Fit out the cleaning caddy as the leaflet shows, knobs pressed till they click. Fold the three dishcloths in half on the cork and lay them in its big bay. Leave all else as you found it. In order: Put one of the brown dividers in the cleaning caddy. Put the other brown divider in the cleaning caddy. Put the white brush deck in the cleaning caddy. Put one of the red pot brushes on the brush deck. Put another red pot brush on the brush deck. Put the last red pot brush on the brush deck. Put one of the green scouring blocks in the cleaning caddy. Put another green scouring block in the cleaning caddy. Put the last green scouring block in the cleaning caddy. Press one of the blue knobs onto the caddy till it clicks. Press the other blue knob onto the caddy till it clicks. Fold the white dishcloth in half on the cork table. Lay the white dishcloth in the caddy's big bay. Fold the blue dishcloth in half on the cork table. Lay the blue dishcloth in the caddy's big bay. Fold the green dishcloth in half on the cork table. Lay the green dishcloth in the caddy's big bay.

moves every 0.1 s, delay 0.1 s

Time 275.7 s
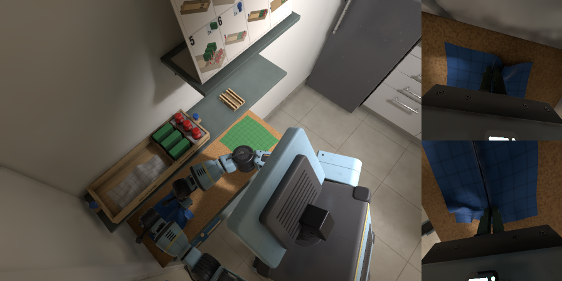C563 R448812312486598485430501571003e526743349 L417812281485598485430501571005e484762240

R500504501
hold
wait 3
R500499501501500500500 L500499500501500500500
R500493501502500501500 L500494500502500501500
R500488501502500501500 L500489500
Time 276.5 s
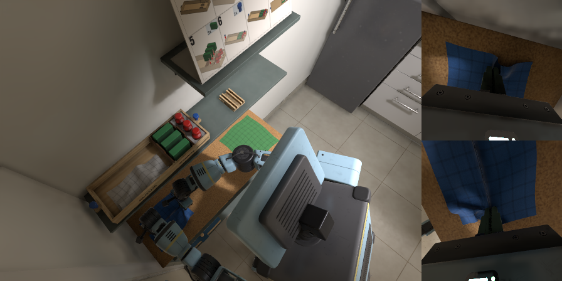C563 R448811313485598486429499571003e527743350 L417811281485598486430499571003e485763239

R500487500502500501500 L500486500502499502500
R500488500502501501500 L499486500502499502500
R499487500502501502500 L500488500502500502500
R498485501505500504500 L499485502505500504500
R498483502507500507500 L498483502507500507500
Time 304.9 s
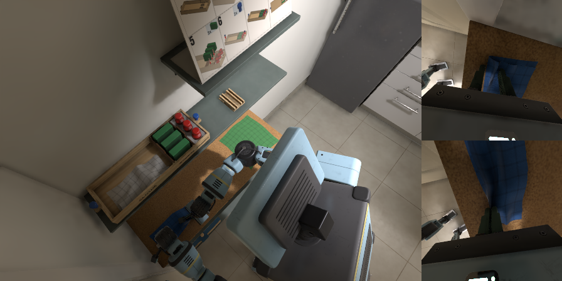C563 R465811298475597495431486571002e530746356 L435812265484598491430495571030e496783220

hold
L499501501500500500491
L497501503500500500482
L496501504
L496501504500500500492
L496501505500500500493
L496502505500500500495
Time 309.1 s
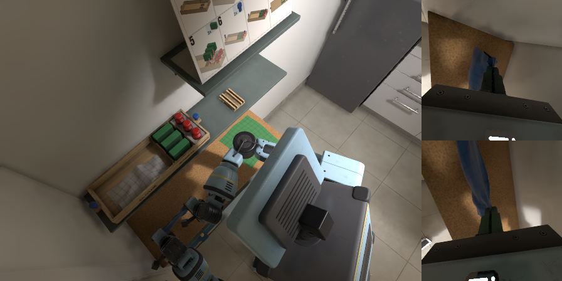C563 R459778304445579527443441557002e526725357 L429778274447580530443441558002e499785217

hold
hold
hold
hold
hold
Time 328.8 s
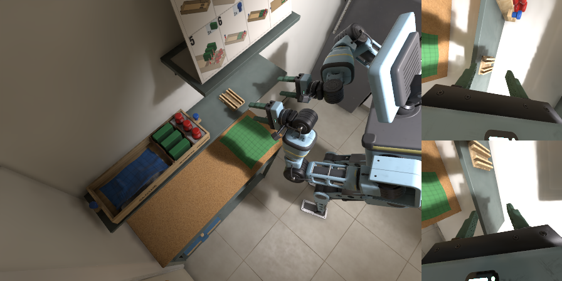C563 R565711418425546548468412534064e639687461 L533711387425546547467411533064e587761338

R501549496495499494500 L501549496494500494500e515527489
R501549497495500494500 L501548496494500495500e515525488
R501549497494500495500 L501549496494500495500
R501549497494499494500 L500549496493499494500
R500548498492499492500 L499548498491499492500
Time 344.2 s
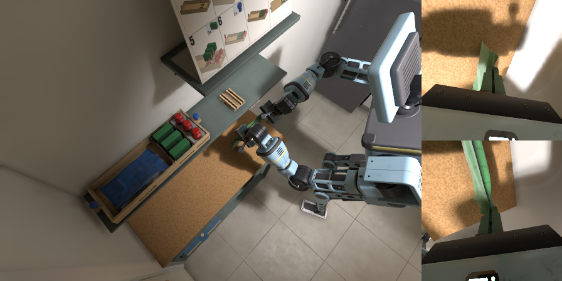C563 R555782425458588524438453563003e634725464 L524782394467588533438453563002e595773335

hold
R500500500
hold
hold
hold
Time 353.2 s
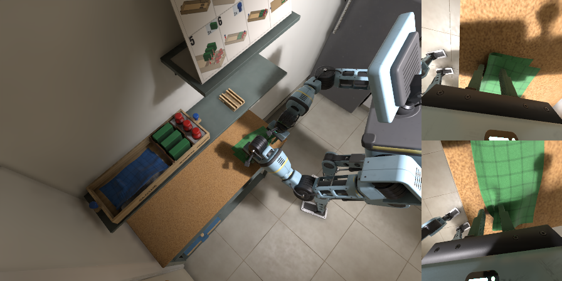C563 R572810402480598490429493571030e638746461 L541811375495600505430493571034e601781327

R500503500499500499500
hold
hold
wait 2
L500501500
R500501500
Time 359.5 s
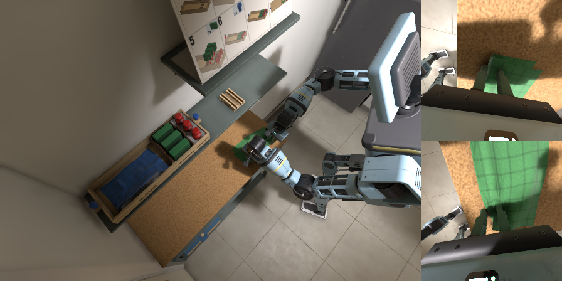C563 R572812402482598490429494571022e638747460 L541812376496600505430494571022e601781327

hold
L500501500
L500501499500500499497
hold
L500502500
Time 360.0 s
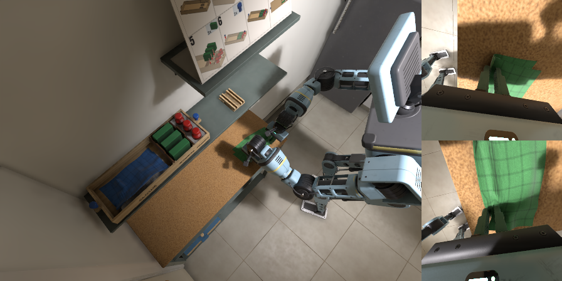C563 R572812402482598490429494571013e638747460 L541812375496600504430495571011e601781327

R500500500 L500500500
hold
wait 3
R499501500500500500494 L499501500500500500494
R499501500500500500494 L499501500500500500494
R500501500500500500495
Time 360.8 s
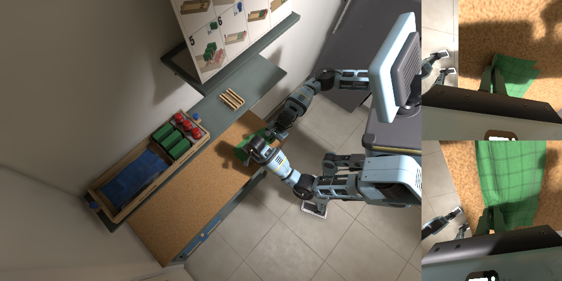C563 R573811402482598489429494570006e638746460 L541811375496600504430494571005e600781327

hold
hold
hold
L499504501500500500490
R499503501500500500490
hold
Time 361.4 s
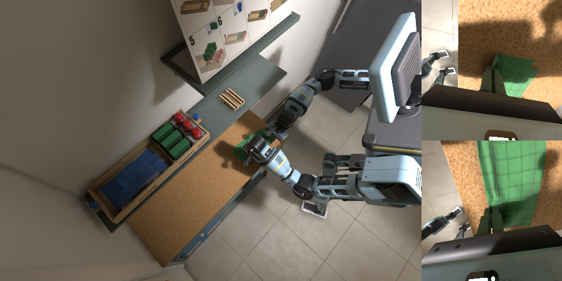C563 R573811402481598489429494570003e638746460 L541811376496600504430494571003e600780327

hold
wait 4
R497499503502500502500 L500501500501500502500
R494493506504501504500 L499495501503500504500
R493490507505501505500 L499491501503499505500
R494488505506500505500 L499488501504499506500
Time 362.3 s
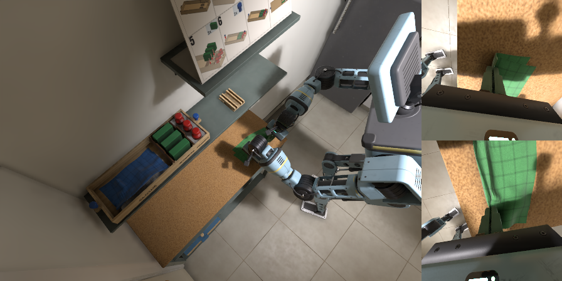C563 R571808404477597494430487571002e637744461 L541809376491599508430488571002e601782326

R494486505506500505500 L499486502504499507500
R494485505506500505500 L498485502505499507500
R495480506507500507500 L497480503506500508500
R496474505508500509500 L497474504508500509500
R496470505509500509500 L496470505508499510500
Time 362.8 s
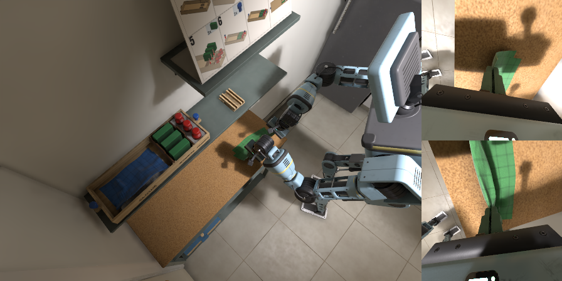C563 R568798407465593506433470568002e636738462 L540798378476596518433471568002e603784323

R496470505510500509500 L496470505508499511500
R496470505510500509500 L496471506509499511500
R496470505510500509500 L496471505509499510500e504503501
R496470505510501509500 L496470505508499510500
R497472505509501509500 L496472505508499510500
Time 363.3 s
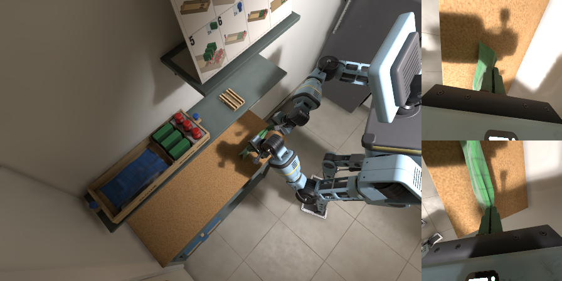C563 R566782409449583523440447560002e634728462 L538782381458585531439448560002e604784323

R498483503505500506500 L498483503505500507500
R499494501
R500500501501500500500 L500500500
hold
hold
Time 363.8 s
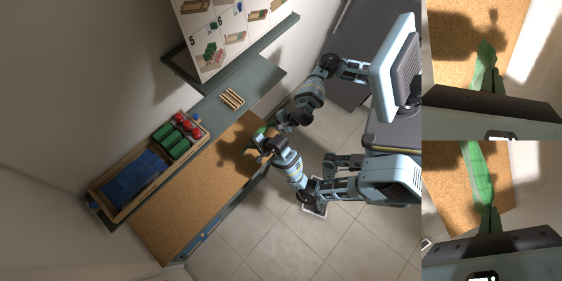C563 R565777410445579527443441558002e633725462 L537778381453581535443442558002e604785322

hold
hold
hold
hold
hold
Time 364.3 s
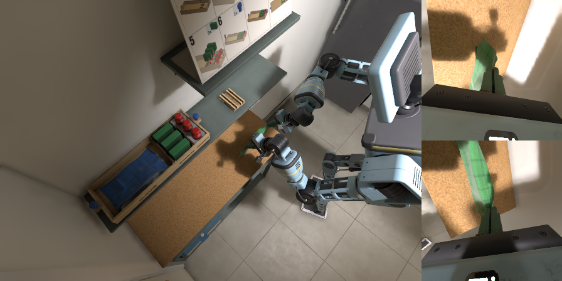C563 R565777410445579527443441558002e633725462 L537778381453581535443442558002e604785322

hold
hold
hold
hold
hold
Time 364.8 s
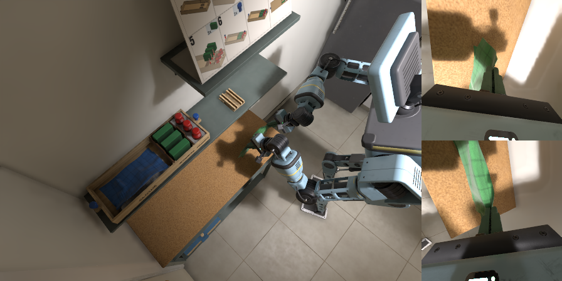C563 R565777410445579527443441558002e633725462 L537778381453581535443442558002e604785322

hold
hold
hold
hold
hold
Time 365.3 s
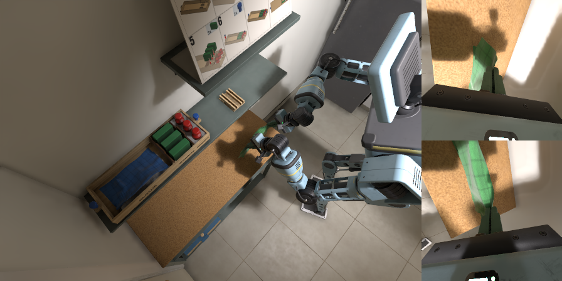C563 R565777410445579527443441558002e633725462 L537778381453581535443442558002e604785322

hold
hold
hold
hold
hold
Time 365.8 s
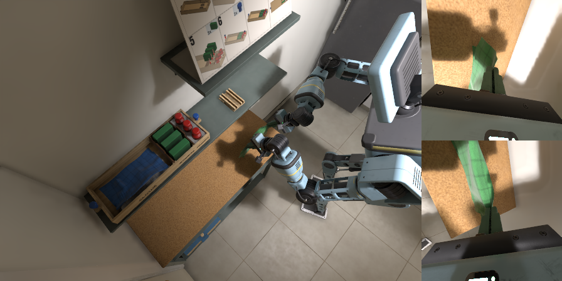C563 R565777410445579527443441558002e633725462 L537778381453581535443442558002e604785322

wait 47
R500478502504500504500 L499477503505500504500
R500455505509500509500 L499454506509500509500
R500444506511500511500 L500444507511500511500e492491511
R501446506511500511500 L500445507511500511500e492491513
R500445506511500511500 L499445507511500511500e490490512
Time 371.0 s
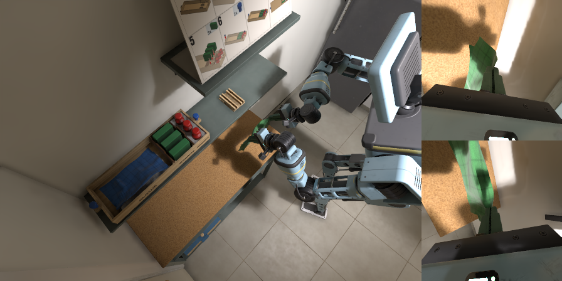C563 R565756413434566537453426548002e633713462 L537756384443568546452427548002e601781326

R500445506511500510500 L499445507512499511500e489488512
R500445506511500510500e506458495 L500445507512500511500e489486513
R501446505510500510500e509453494 L500445507511500511500e488484513
R501448504508500508500e510461496 L501448505508500508500e485478514
R501451503505500504500 L501451504504500504500e482472516
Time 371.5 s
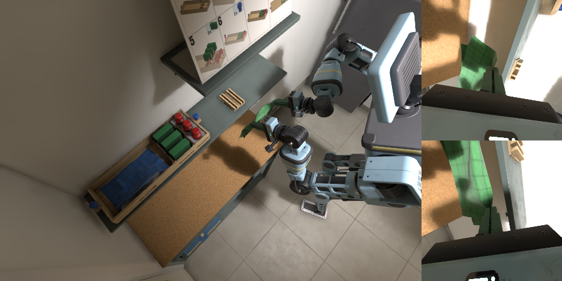C563 R565727415424545547467411533002e637692460 L537727387432546557467411533002e594772333

R501452504503500503500 L501452503503500503500e480468516
R501453504502500503500 L501452503503500503500e481467515
R501452503502501503500 L501452503503500503500e483465514
R501451502503500503500 L501452503503500503500e485463513
R501452502503500502500 L501453503503500503500e487463512
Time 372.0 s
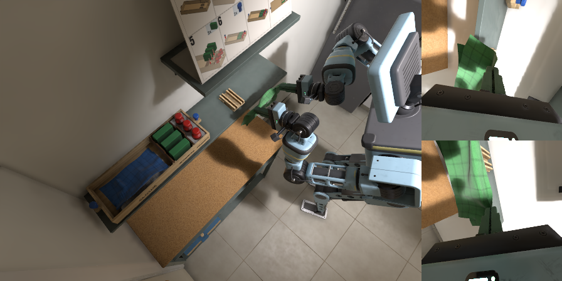C563 R566701417422539549472408528002e642680459 L537701389430540559472408528002e584754341

R501453503503500502500 L501453503503500503500e488461511
R501452503503500503500 L501452503503500503500e490461511
R501455503502500503500e508486496 L501455502503500502500e492463510
R501472502501500502500e503494498 L501472501502500502500
R500491500501500501500
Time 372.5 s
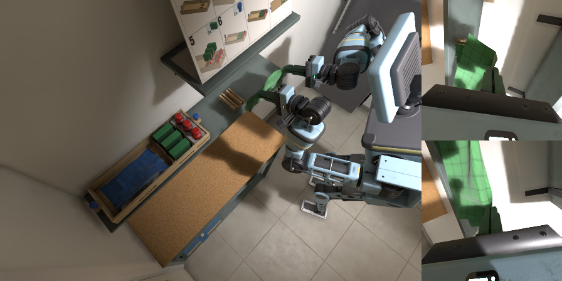C563 R567678419421534550475406525002e647671457 L538678390428534560476406524002e579736346

R499500500 L499500500
hold
L500500500500500500500
hold
hold
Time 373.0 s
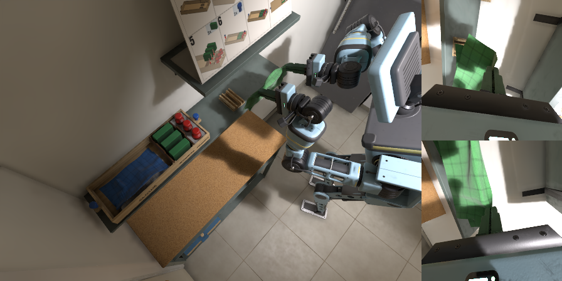C563 R566678419421534551476406524002e647671457 L538678390428534560476406524002e579736346

L500500500
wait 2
B500501500
B501503500
B502506500
B503509500
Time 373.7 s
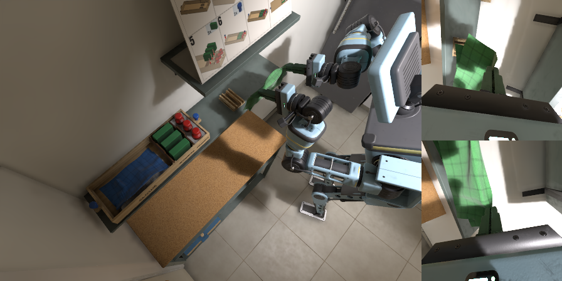C563 R566678418421534551476406524002e646671456 L537678390428534560476406524002e578736345

B504511500
B505513500
B506516500
B507518500
B508520500
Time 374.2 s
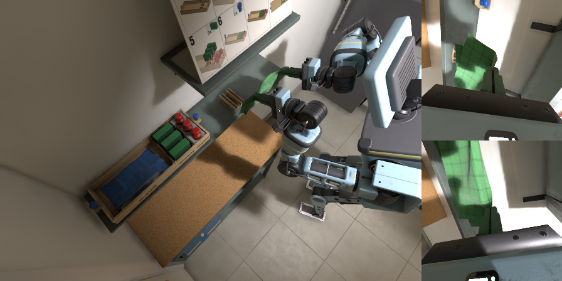C563 R560678412421534551476406524002e640671451 L531678384428534560476406524002e572736339

B508523500
B509525500
B510526500
B511528500
B511530500
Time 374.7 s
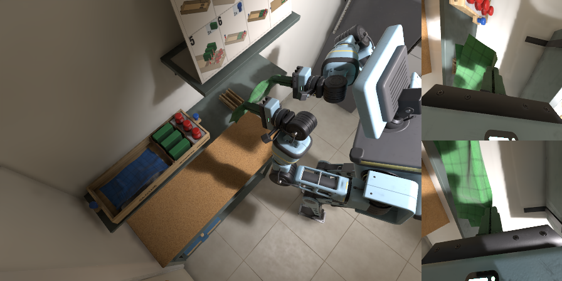C563 R549678402421534551476406524002e629671441 L521678374428534560476406524002e562736329

B512532500
B512534500
B513535500
B513536500
B514537500
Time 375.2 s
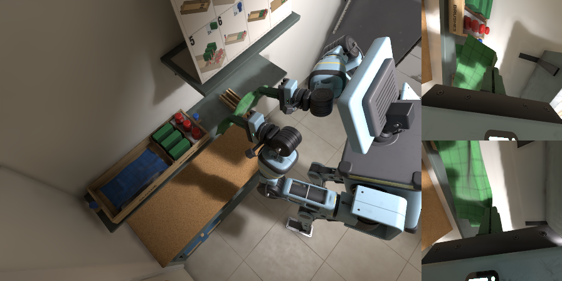C563 R535678388421534551476406524002e615671427 L506678360428534560476406524002e548736316

B514538500
B514538500
B514539500
B515540500
B515540500
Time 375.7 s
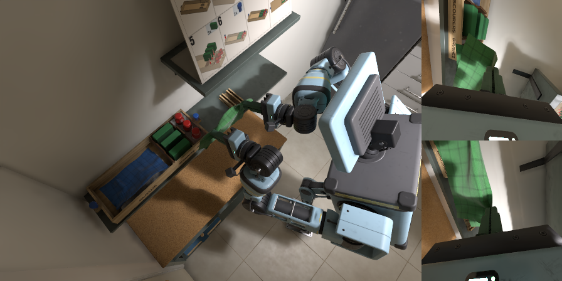C563 R519678373421534551476406524002e599671411 L491678345428534560476406524002e532736300

B515540500
B515541500
B515541500
B515540500
B515539500
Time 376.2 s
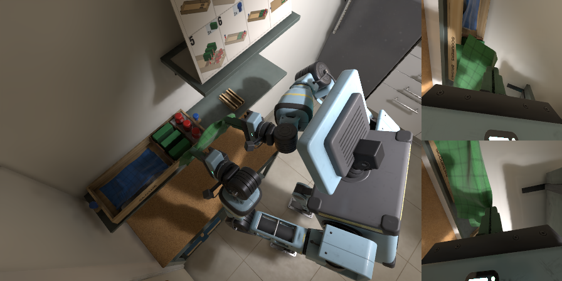C563 R502678356421534551476406524002e582671395 L473678328428534560476406524002e515736284

B514538500
B514538500
B513537500
B513536500
B513534500
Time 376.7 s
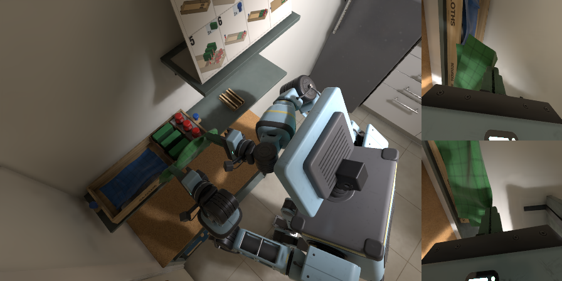C563 R486678341421534551476406524002e567671380 L458678313428534560476406524002e499736269

B513533500
B512532500
B511530500
B510528500
B509526500
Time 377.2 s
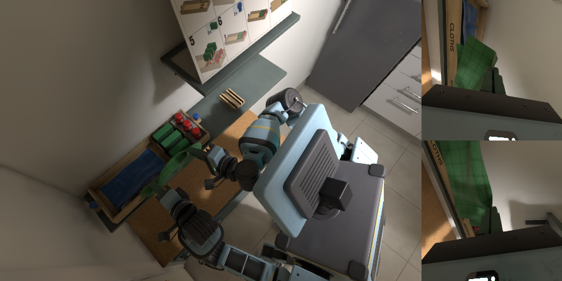C563 R473678329421534551476406524002e554671368 L445678301428534560476406524002e486736256

B509525500
B509523500
B508520500
B506517500
B505515500
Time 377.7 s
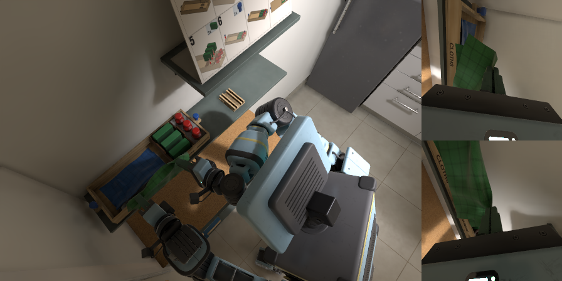C563 R464678320421534551476406524002e545671359 L436678292428534561476406524002e477736247

B505513500
B504511500
B503508500
B502506500
hold
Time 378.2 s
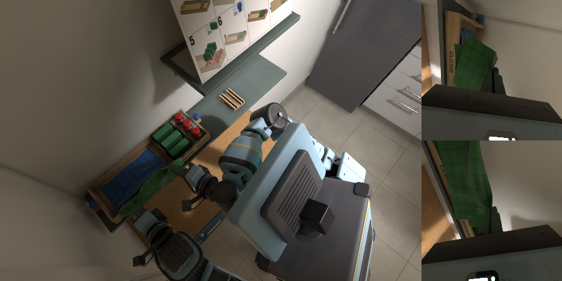C563 R460678316421534551476406524002e541671355 L432678288428534560476406524002e473736243

hold
hold
hold
hold
hold
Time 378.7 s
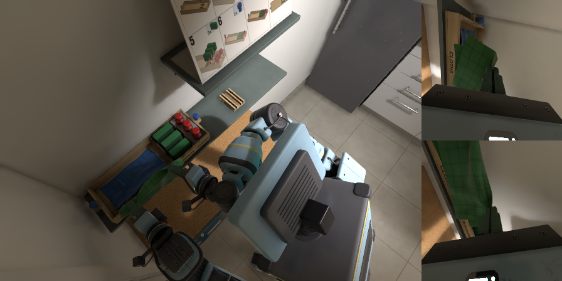C563 R460678316421534551476406524002e541671355 L432678288428534560476406524002e473736243

hold
hold
hold
hold
hold
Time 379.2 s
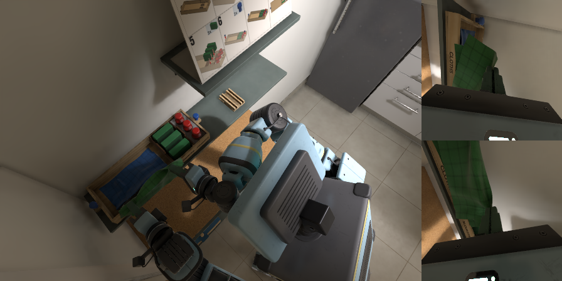C563 R460678316421534551476406524002e541671355 L432678288428534560476406524002e473736243

hold
hold
R501520499499500499500 L501520499499500499500
R501540498498500498500 L501540498498500498500
R500549498498500497500 L500549498497500497500
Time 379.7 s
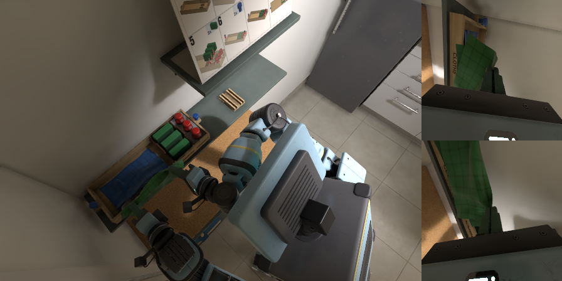C563 R461686316421535550475407526002e539675356 L432686287428536560475407525002e475743241

R501548498497500497500 L501548497497500497500e512538491
R502548497497500498500 L503548497497500498500e515539491
R502548498497500498500 L503548498497500498500
R502548497497500497500e493514500 L501548497497500497500
R502548497497500497500e496508500 L501547497498500497500
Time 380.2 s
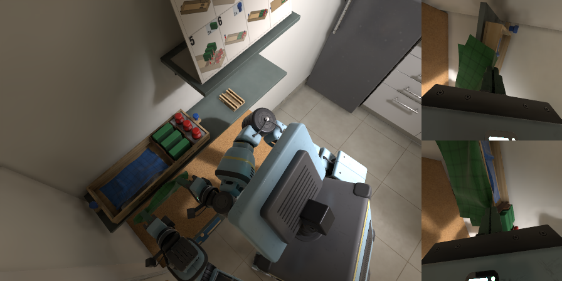C563 R462713315423542548470410531002e534685359 L433712286430542558470410530002e482763235

R502547497498500497500e494512499 L502547497497500497500
R501548498497500496500 L502548498496500497500
R497552502494500493500 L497552502494500494500
R494555505490500491500 L493555505490500490500e513515493
R492556507488500489500 L492556506488500488500e509510497
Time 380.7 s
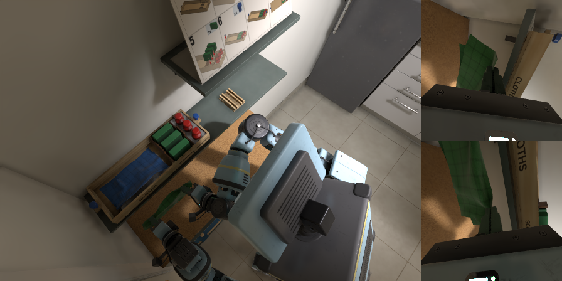C563 R461740314428554544461417539002e530697360 L432740286435555553461417539002e492777228

R492555506488500488500 L493555506488500488500e507508497
R492555505488500488500 L493555505489500488500e506506497
R492553506488500489500 L492552506489500489500e504503500
R489542511490500491500 L489542510490500491500
R485529515492499492500 L485529515491500492500
